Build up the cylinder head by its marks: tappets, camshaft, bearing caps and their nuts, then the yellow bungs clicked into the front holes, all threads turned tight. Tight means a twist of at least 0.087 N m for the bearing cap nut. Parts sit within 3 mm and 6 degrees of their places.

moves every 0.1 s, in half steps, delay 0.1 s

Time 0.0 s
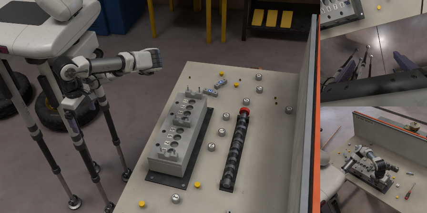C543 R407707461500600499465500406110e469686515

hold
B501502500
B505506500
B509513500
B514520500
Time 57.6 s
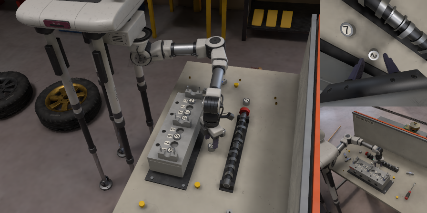C543 R525785488500600501542501409054e542720577

R499526498
R500520500
R500512500
hold
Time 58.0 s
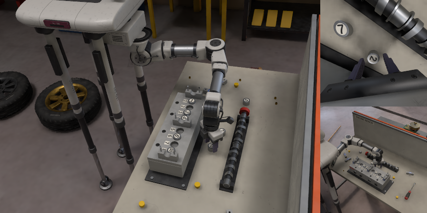C543 R525791487500600501542501409054e542723576

R500500500
hold
R500500500500500500468
hold
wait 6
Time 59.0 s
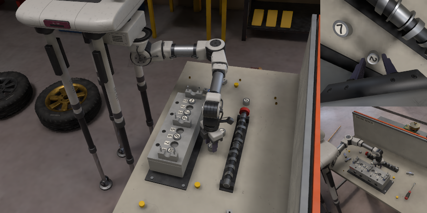C543 R525791487500600501542501409040e542723576

hold
hold
R500498500
R500482500
R500462500
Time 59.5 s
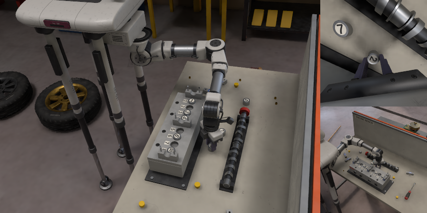C543 R525791487500600501542501409033e542723576

R501434502500498500500
R500410500500494500500e498462508
R499394503500486500500
R497392509500478500500
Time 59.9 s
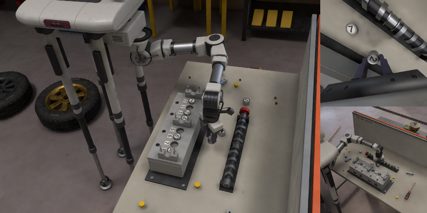C543 R525775488500600500545500411033e541717577

R485406534500474500500
R471428561500474500500
R460456584500474500500
R455478598501474502500
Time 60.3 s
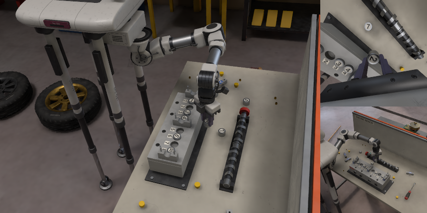C543 R520757497500600500561499421033e540706584

R452492602501476502500
R452496602501476502500
R453500599501474502500
R457506591500476500500
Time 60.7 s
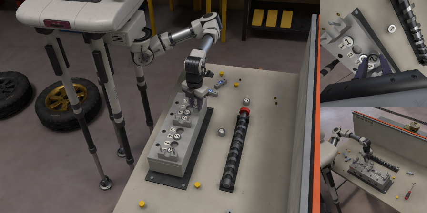C543 R510755518500600500574500433033e539702602

R470520563500482500500
R485534532501490502500
R494530509
R500518500
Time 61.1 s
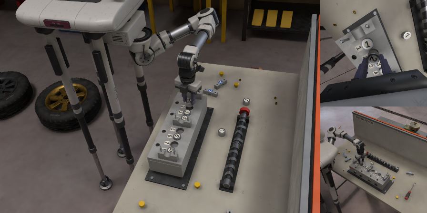C543 R505760529500600500581500442033e537702614

R500506500
hold
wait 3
R500502500
R499506498
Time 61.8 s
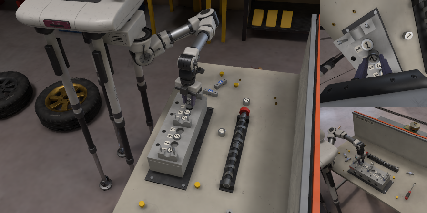C543 R505761529500600500581500442033e537703614

R498510497
R499510498
R500510500
R500510500
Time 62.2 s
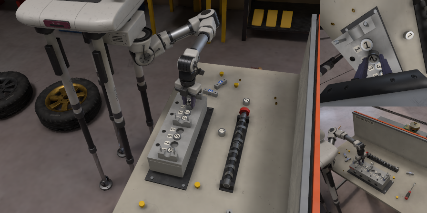C543 R504763529500600500581500442033e538704614

R500510500
R500510500
R500510500
R500512500
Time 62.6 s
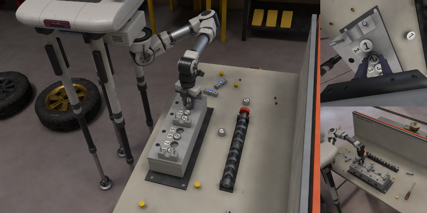C543 R504765529500600500581500442033e538705614

hold
R500504500
hold
hold
R500500500
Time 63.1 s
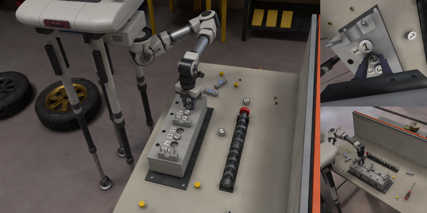C543 R504767529500600500581500442033e538705614

hold
hold
hold
R500500500500500500511
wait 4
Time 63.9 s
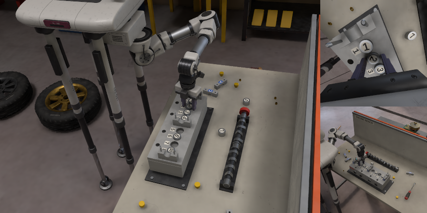C543 R504767529500600500581500442044e538705614

hold
R500494500
R500480500
R500458500
R502432499
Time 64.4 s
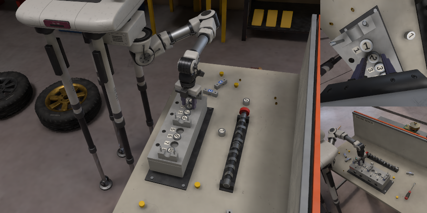C543 R504765529500600500581500442044e538704614

R513418506500498500510
R539422515
R567440525
R589470532
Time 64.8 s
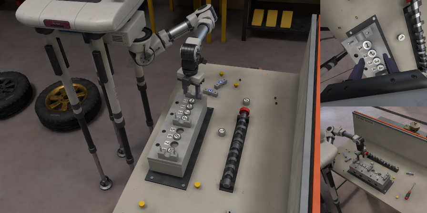C543 R510748531500600500582500443054e535699617

R597500536
R599518537
R597530536
R593540534
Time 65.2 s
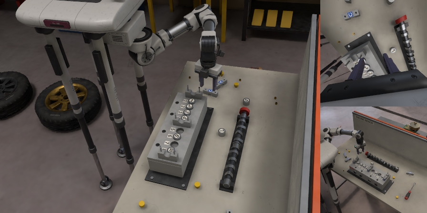C543 R528747538499600500582500443054e532703628

R589550532
R588554530
R588554530
R587554533
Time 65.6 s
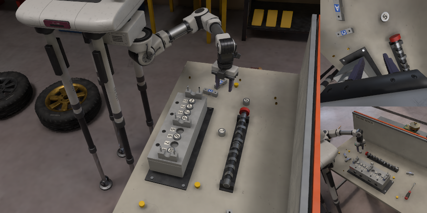C543 R550758546499600500582501443054e531711634

R586556531
R588556530
R586556531
R582554529
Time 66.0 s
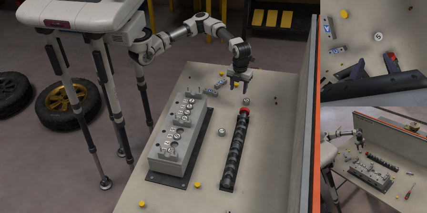C543 R566769552499600500582500443054e531718636

R566552523
R538546513
R515538504
R503522501
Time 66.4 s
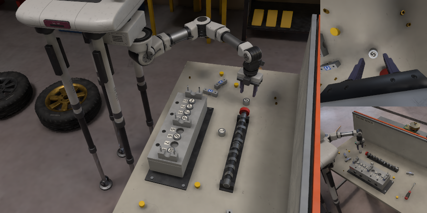C543 R580781558499600500582500443054e532724635

R500510500
R499504498
hold
hold
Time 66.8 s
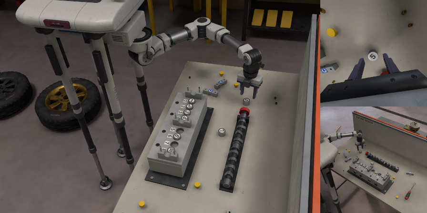C543 R580783558500600500582500443054e532725635

hold
R497508499
R493520497
R493528497
R493532497
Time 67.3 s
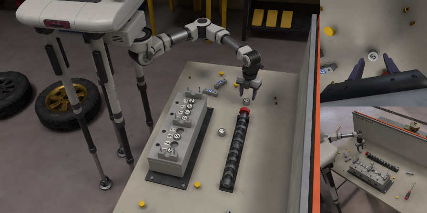C543 R579786557500600500582500443054e532726636

R494528499
R497522499
hold
R500504500
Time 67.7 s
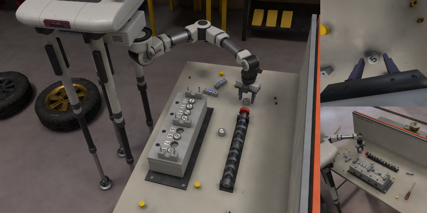C543 R578791557500600500582500443054e532729636

hold
hold
R500500500500500500468
hold
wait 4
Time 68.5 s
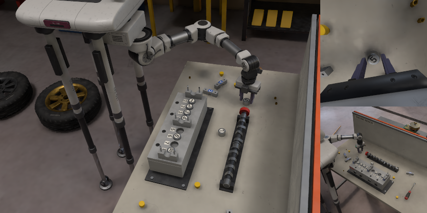C543 R578791557500600500582500443043e532729636

hold
hold
R500490500
R500474500
R487454492e502482499
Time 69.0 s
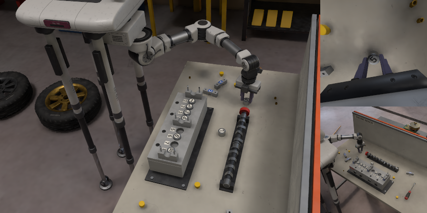C543 R578790557500600500582500443033e532729636

R467434476500496500500
R448426462500494500500
R437426456500494500500
R428434450501494502500
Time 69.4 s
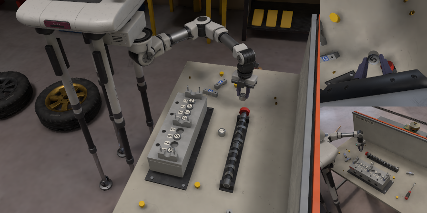C543 R570776551500600500583500445033e532723635

R422442444501494502500
R419450441500494500500
R418454442500494500500
R417456440500494500500e515476454
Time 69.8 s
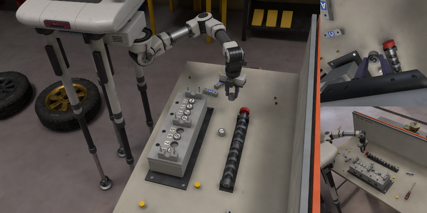C543 R556765541500600500586500448033e534715629

R417456440500494500500
R417456440498494501500
R415456441499492503500
R415456441500492500500
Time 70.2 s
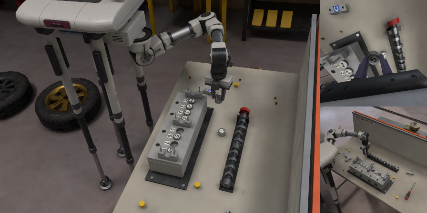C543 R538756528501600500588500452033e538709618

R417456440500494500500
R416456439500494500500
R416458439500494500500
R416464439498494501500
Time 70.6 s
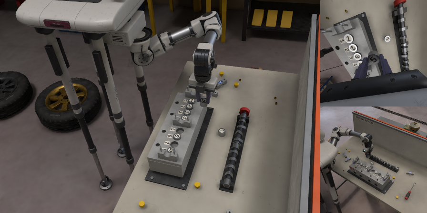C543 R518745513501600501591500458033e539700603

R413474438498494501500
R413492438500494500500
R414514440500494500500
R431544450498494501500
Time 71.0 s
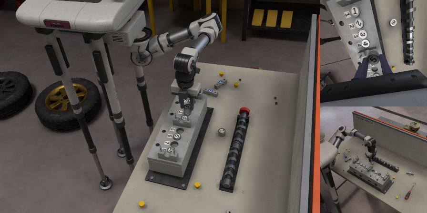C543 R499742499501600501592500462033e537693584

R460576469498494501500
R484584487
R496568498
R498542501500500500500
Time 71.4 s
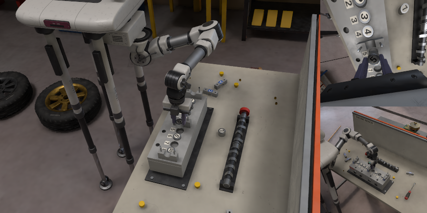C543 R491755494500600500594500465033e536696573

R499522503
R500510500
hold
hold
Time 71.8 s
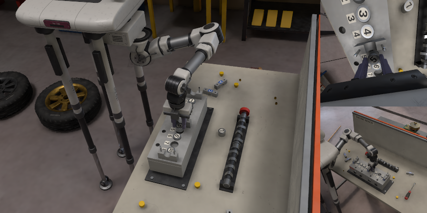C543 R491761494500600500594500465033e537699572

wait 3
R500502500
R500506500
R500510500
R499510498
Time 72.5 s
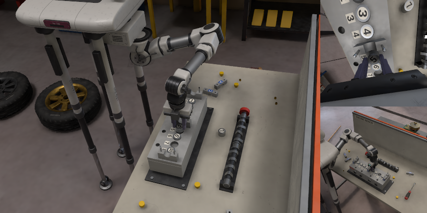C543 R491762494500600500594500465033e537699572

R499510498
R500510500
R500512500
R500512500
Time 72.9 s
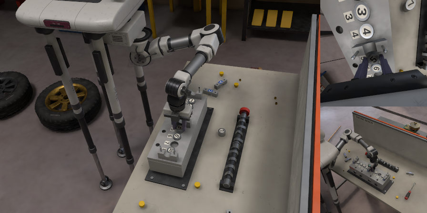C543 R491764493500600500594500465033e537700572

R500510500
R500510500
R500508500
hold
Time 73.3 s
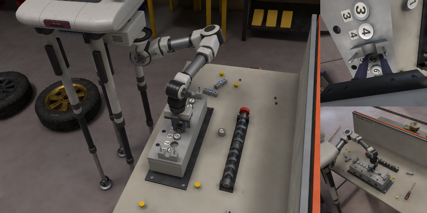C543 R491767493500600500594500465033e537701572

hold
R500502500500500500511
hold
hold
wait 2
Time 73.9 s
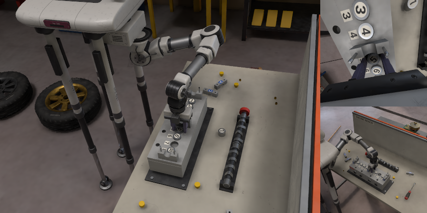C543 R491767493500600500594500465041e537702572

hold
R500492500
R500476500
R503452501
R503428501
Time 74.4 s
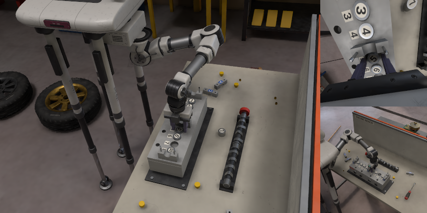C543 R491766493500600500594500465044e537701572

R518418505500500500510
R543422514e502482535
R572446522e509496549
R590480526
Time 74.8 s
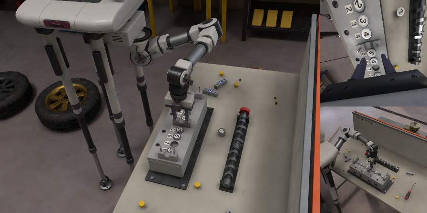C543 R496749495500600500594500465048e536695576

R595512528
R594538529
R583558526
R573572523
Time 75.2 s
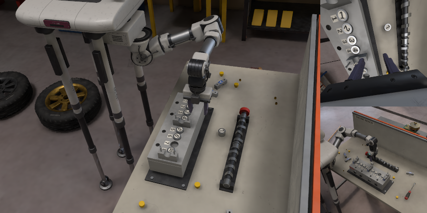C543 R513748500500600500594500465054e539699589

R568578519
R567582520
R563580518
R558578519
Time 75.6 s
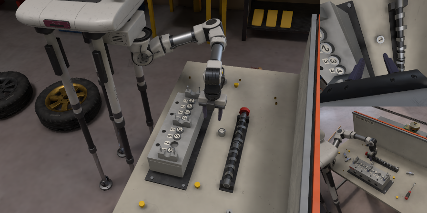C543 R530766506500600500594500465054e541708596

R543568514
R522554507
R507536500
R500520500
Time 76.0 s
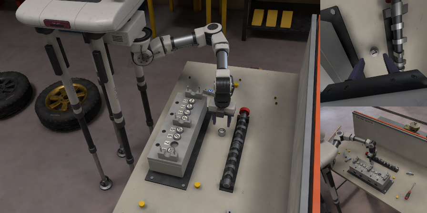C543 R540780509500600500594500465054e542716600

R500508500
hold
hold
hold
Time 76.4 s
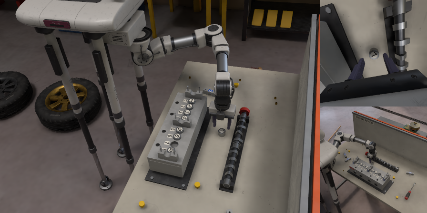C543 R540783509500600500594500465054e542717600

R500510500
R500520500
R501528497
R502530499
R500528500
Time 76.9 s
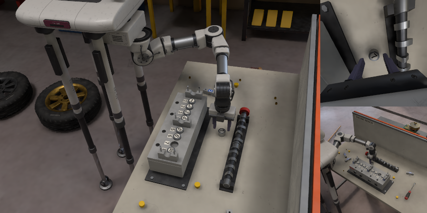C543 R540787509500600500594500465054e543719599

R500522500
R500512500
hold
hold
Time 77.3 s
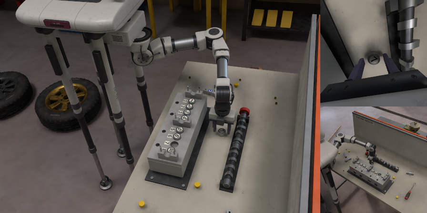C543 R540791509500600500594500465054e543721599

R500500500500500500468
hold
hold
hold
hold
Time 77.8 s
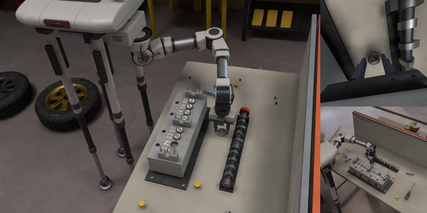C543 R540791509500600500594500465036e543721599

hold
R500496500
R500482500
R496466498
R477450487
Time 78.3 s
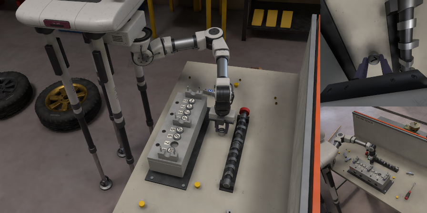C543 R540790509500600500594500465033e543720599

R455438472
R439432463
R433430461
R432430459
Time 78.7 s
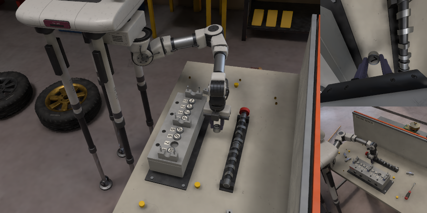C543 R533780505501600500594500465033e542714594

R431430457
R429430459
R429432459
R428436457
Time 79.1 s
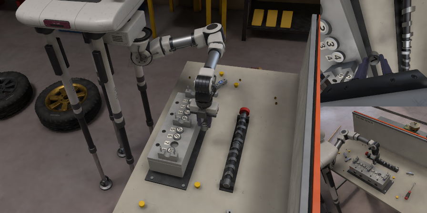C543 R517763495500600500594500465033e540705582

R423446453
R416470450
R412496448
R415518449e473506424
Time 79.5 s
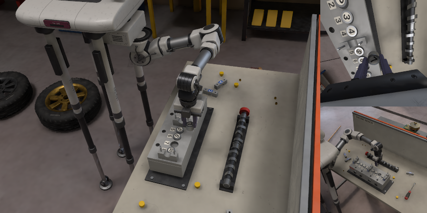C543 R500752484500600500594500465033e536699568

R425530456e475516430
R452536472
R478536488
R493526497
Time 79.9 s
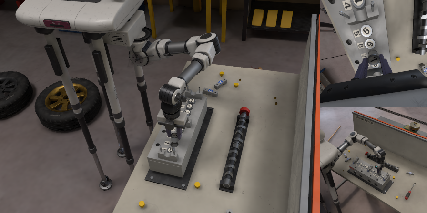C543 R485756476500600500594500465033e531701554

R500514500
hold
hold
hold
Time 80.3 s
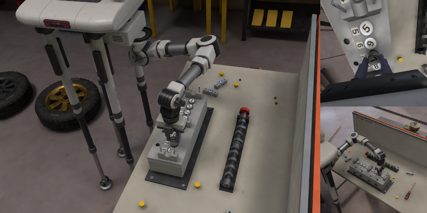C543 R484761475500600500594500465033e531703553

hold
R500500500
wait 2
R500502500
R500506500
R500510500
R500510500
R500510500
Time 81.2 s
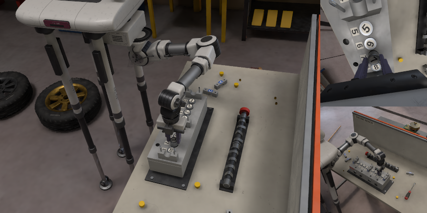C543 R484762475500600500594500465033e531703553

R500510500
R500512500
R500512500
R500510500
